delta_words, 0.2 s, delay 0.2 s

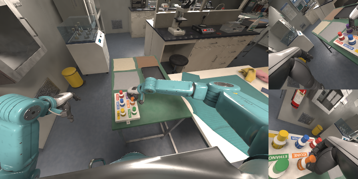R -12 538 365, -1 100 0, -81 -1 58, 13, tips 15 31 124, 21 62 125, 4 58 124. L -298 406 217, 0 100 0, 14 0 -99, 96, tips 15 12 123, 21 -106 124, 4 -106 125. Base. Head -8 50. Camera 1426, 0 76 64, 100 0 0

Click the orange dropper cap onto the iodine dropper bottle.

R right 1 down 14 near 1 tipaway 0 close 13t503524491i499485495m500493497 L away 1 tipaway 0 B500500500 E499500
